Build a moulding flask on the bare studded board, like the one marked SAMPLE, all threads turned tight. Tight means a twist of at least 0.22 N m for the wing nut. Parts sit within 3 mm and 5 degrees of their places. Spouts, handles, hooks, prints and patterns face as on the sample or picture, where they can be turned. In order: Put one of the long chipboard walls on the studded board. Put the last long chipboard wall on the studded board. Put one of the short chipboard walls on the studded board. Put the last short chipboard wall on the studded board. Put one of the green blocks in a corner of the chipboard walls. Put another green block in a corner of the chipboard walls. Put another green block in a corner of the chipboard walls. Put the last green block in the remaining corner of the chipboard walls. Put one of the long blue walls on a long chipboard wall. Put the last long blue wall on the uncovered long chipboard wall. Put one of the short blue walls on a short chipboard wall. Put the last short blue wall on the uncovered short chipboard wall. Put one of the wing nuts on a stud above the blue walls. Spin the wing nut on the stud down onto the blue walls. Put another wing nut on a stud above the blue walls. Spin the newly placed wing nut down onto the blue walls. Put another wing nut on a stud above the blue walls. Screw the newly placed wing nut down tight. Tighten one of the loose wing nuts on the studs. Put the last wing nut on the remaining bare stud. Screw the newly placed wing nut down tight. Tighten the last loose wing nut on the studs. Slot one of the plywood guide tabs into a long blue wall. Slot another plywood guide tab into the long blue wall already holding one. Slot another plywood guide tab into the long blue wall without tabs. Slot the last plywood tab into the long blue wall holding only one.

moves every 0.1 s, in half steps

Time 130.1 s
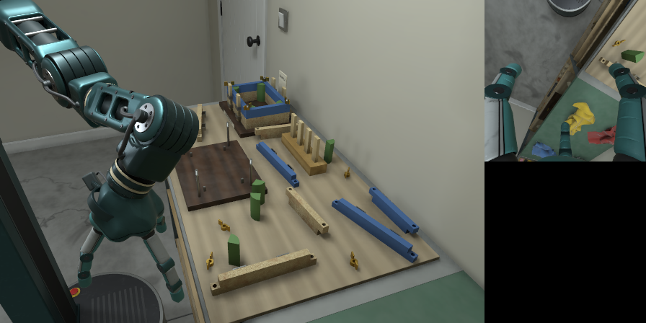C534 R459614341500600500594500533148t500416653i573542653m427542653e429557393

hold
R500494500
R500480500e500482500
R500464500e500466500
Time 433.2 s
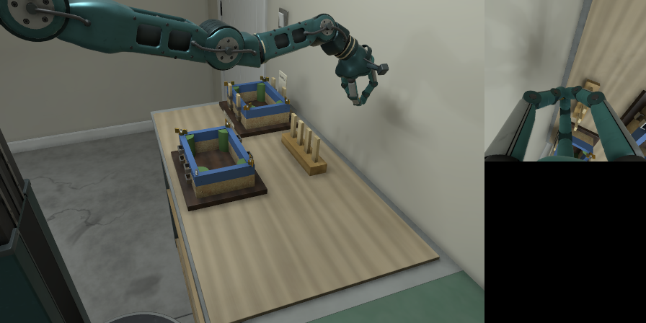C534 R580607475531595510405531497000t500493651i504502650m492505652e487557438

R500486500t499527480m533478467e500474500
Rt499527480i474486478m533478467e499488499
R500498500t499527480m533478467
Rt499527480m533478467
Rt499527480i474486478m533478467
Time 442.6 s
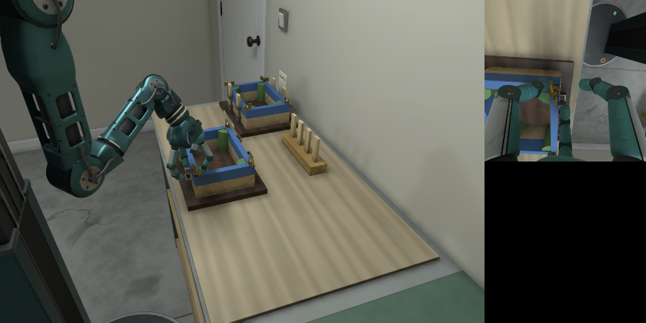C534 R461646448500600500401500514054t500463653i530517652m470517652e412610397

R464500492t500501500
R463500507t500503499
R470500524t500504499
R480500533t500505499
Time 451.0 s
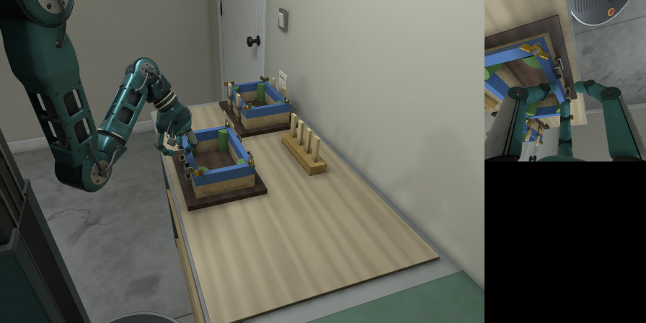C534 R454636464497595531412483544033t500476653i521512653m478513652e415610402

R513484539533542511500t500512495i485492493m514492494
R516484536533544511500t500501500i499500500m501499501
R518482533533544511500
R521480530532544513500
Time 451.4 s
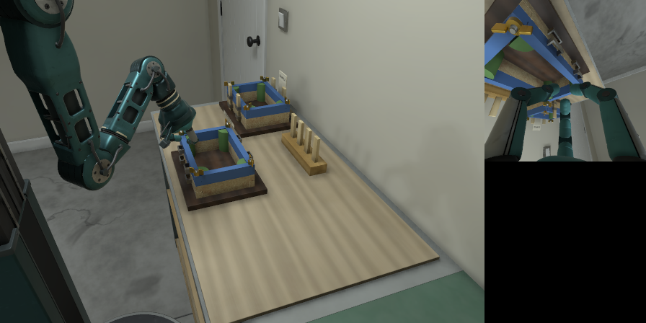C534 R457632473504584554432463563024t500479652i517510652m482510652e416610403

R525480529532544513500m498501501
R528480526529544513500
R529480521529546513500
R529482516529546516500
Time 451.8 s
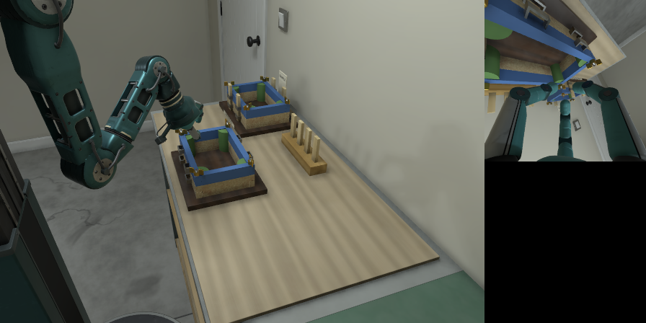C534 R464627479517571568460442571029t500477653i520511653m480511653e417610405

R530482512529546516500
R531482507526546516500
R531484504525546517500
R533488500523546519500
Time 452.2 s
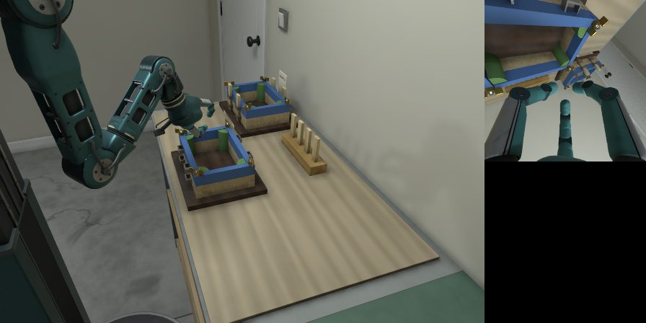C534 R471623481534560573493425565029t500477653i520511653m480511653e418610405

R531490496523548519500
R529492492522548520500
R529494489522546520500
R528498485521546522500
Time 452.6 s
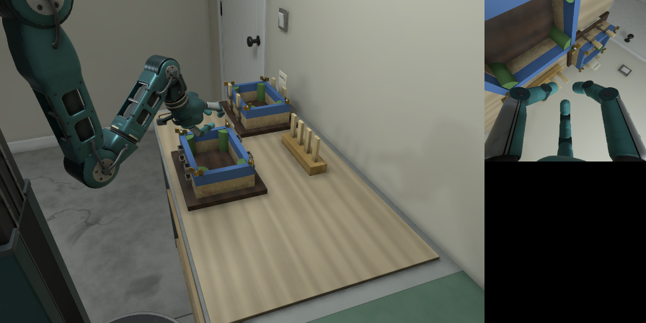C534 R478621479551554567526416548029t500477653i520511653m480511653e418610405

R525500482518548522500
R523502481517548523500
R522504479518546525500
R517508475517546523500
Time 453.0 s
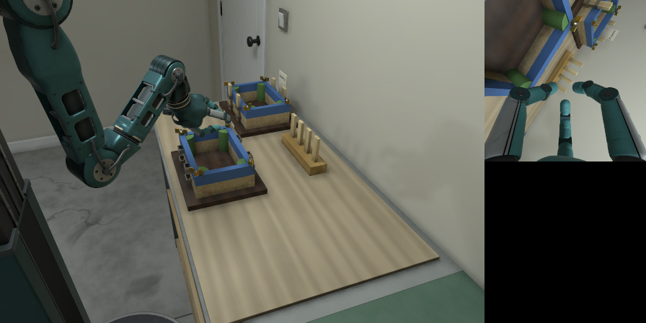C534 R484622475563556554554418521029t500477653i520511653m480511653e419610406

R514512473515548525500
R509514473514548526500
R505514472512546528500
R502516472511546529500
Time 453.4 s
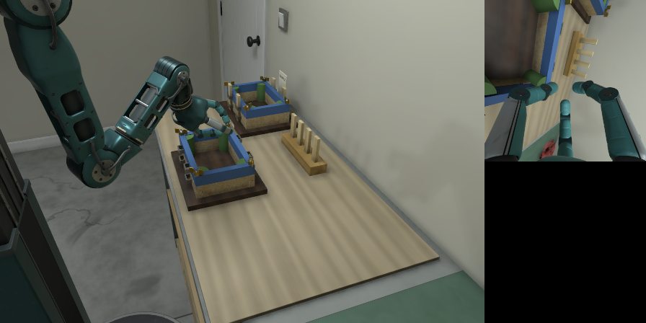C534 R486625468568564536571430490029t500477653i520511653m480511653e419610406

R500518470511546529500
R496518472511546529500
R492518473511546529500
R489516476510546531500
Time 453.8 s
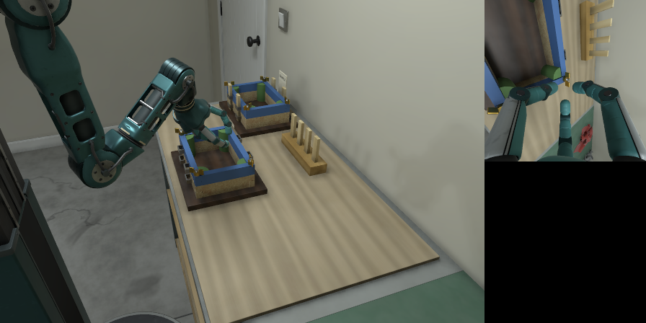C534 R485629462562576519576449458029t500477653i520511653m480511653e420610406

R483518477508544532500
R481518480508544532500
R477518481508544532500
R472516483507544534500
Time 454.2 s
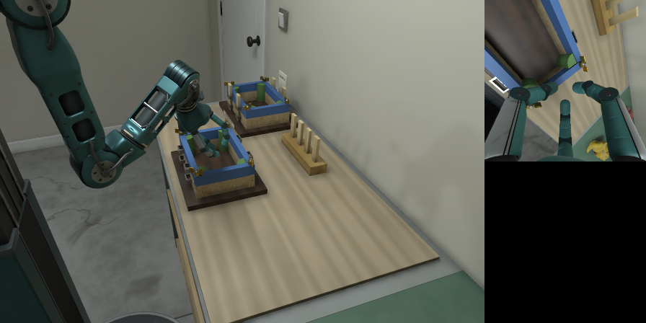C534 R480634457546589507566471431029t500477653i520511653m480511653e420610406

R471514484506542535500
R468514487506542535500
R466514490506542535500
R466512493506538535500
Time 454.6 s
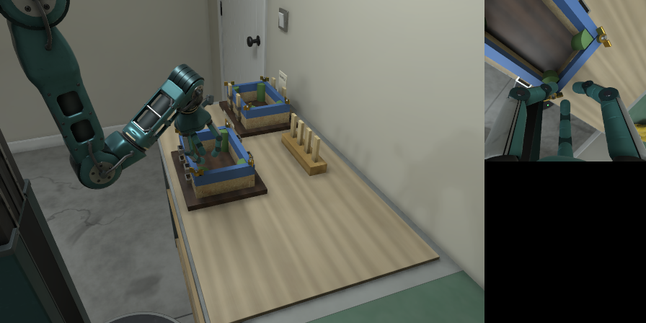C534 R472637454521598500546490412029t500477653i520511653m480511653e420610405

R469510496503534532500
R476512497501526525500
R482514499502518518500
R490512499502510510500
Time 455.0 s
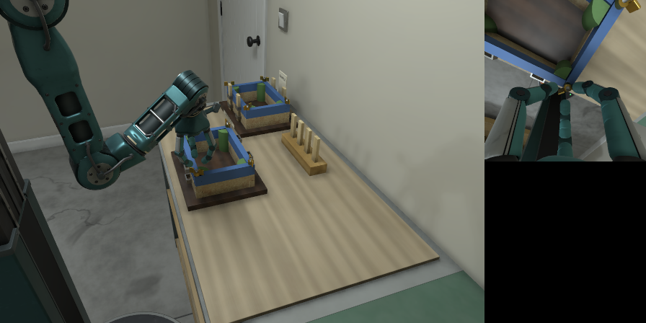C534 R466640453501600500528500404029t500477653i520511653m480511653e420610404

hold
R500500500
hold
hold
R501506501
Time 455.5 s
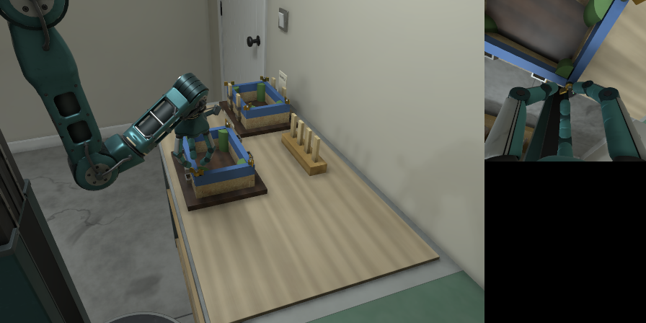C534 R466641453500600500526500404029t500477653i520511653m480511653e419610404

R500514503
R499520501
R500524500
R500522500
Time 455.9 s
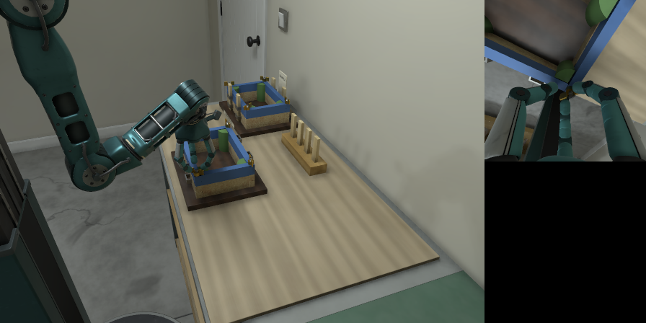C534 R466645453500600500526500404029t500477653i520511653m480511653e418610403

R500516500
R500508500500510500500
R503504500500524500500
R504500501500530500500
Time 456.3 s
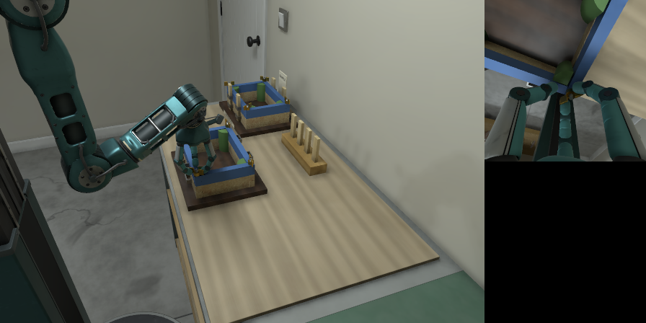C534 R466647453500600500518500402029t500477653i520511653m480511653e416610402

R503498500501530499500
R501500501501532499500m500500499
R501500501500532500500
R503500500500532500500
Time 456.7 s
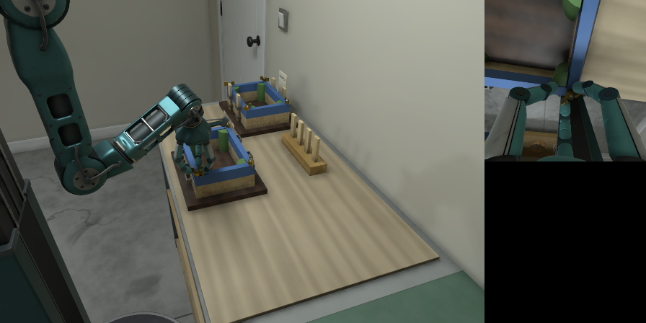C534 R467647454500600500491500400031t500477653i520511653m478513653e414610401

R501500499500532500500m502499499
R501500499500532500500m503498499
R501500499500532500500i501501500
R501500499500534500500m504498499
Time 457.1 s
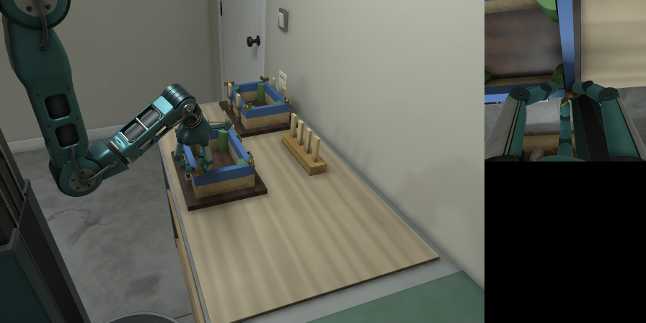C534 R468647453500600500468500405031t500477653i520511652m477513653e412610399

R500500500500534500500
R501500499500532500500m505497498
R500500497500532500500m506497498
R499500499499530499500
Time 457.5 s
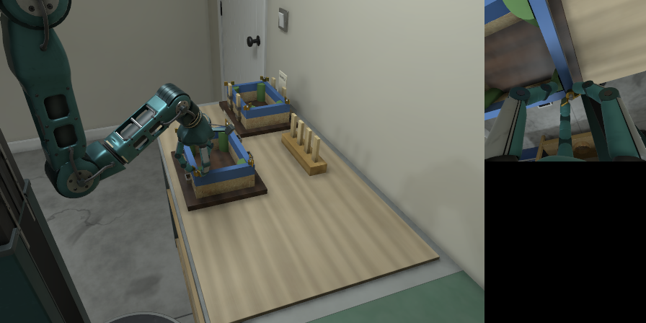C534 R468647453500600500447500415031t500477653i520511652m478513653e411610398

R499500499499526499500m507496498
R499500499500518500500i502501500
Rm507496497
Rm508496497
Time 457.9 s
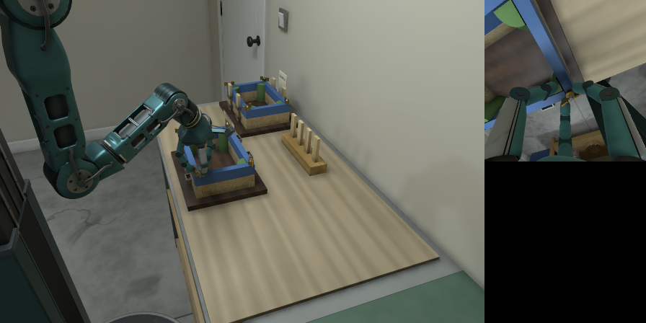C534 R468647453500600500439500421031t500477653i520511652m478513653e410610397

hold
Rt500498500i503502501m507496497
R497498500500492500500t500494500i507504501m503498497
R496498502500480500500i508505501m502499497
R497494500500476500500i508505501
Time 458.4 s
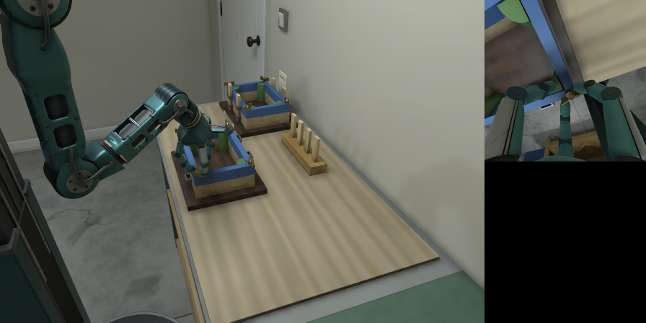C534 R468647453500600500445500416036t500472653i524514652m479512651e410610398

R500488500500478500500t500503500i501501501m501500500
R500476500500484500500t500505500i496498500m497502502
R501464499i495497499
R510466495494490492500t500501500m498501501
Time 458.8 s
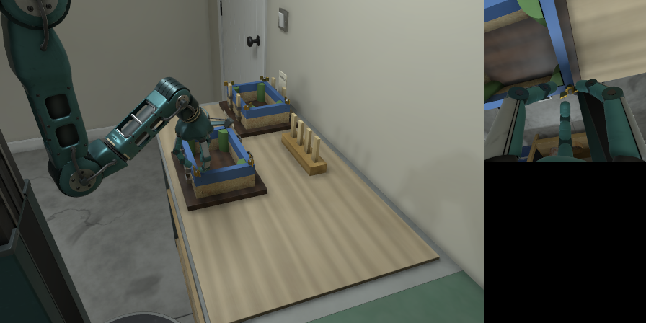C534 R468642453501600500455500411035t500476653i524514653m477513652e412610399

R519476491488480484500t500505498i493496497m506497498
R529482486483472477500t500501500i499499500m501500500
R536484482480464471500t500502500i498499500m502499500
R540482483479460470500t500507498i492495497m508495497
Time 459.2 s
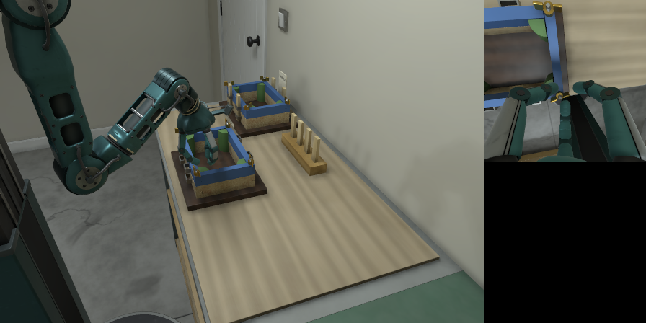C534 R474637450519598490474495403030t500478652i521512652m479512652e414610401

R540482486477460468500t500499500i501500500m499500500
R539482490477460468500i502501501m499501501
R538480494477460468500
R537478499477460468500
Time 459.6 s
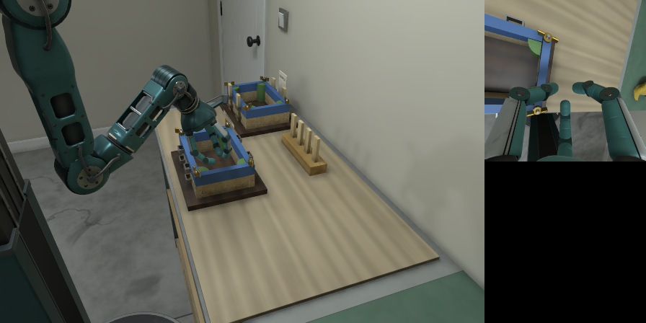C534 R484633447545588484502481402028t500478652i520511652m480511652e414610401

R535476500476458470500
R534474504476458470500
R533474509476458470500
R527474512476458473500
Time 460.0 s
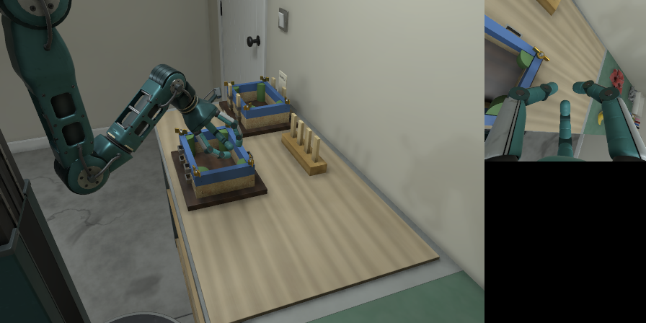C534 R492627448568572488526461412029t500477652i520512652m480512652e414610401

R525474515476458473500
R523472519475458471500
R519474520475460471500
R515474522473458473500
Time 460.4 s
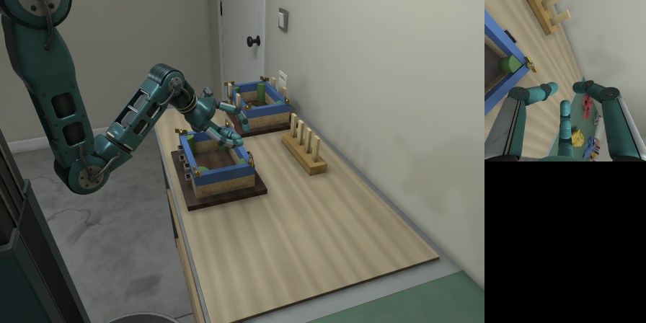C534 R498620452584554500540438432029t500477652i520512652m480512652e414610401

R512476525475458474500
R510476528475458474500
R504480528474458476500
R500482530472458474500
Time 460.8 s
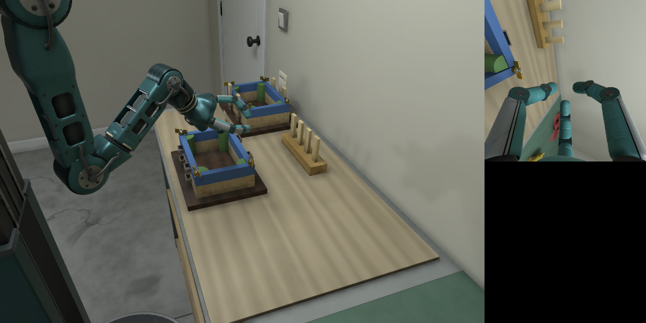C534 R500615458590539519544419460029t500477652i520512652m480512652e414610401

R496484531472458474500
R493486531472458477500
R490488532472458477500
R488492530472458477500
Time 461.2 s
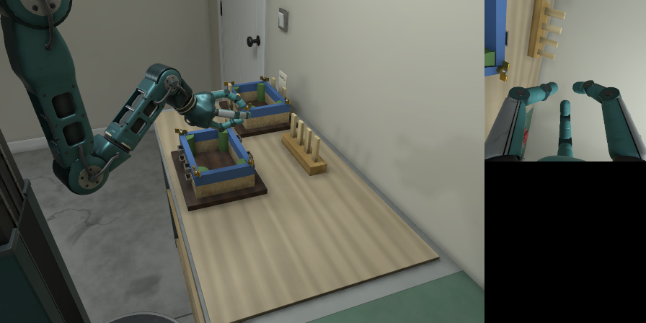C534 R498611466587529540535407492029t500477652i520512652m480512652e414610401

R484496529471456479500
R480498528471456479500
R478500526471458479500
R474504525471458479500
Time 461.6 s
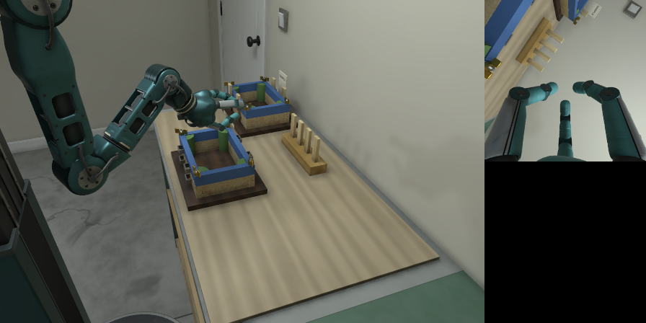C534 R494611473575527561517404523029t500477652i520512652m480512652e414610400

R473508524471458479500
R471510520469458480500
R471514517468458481500
R471516514468458481500
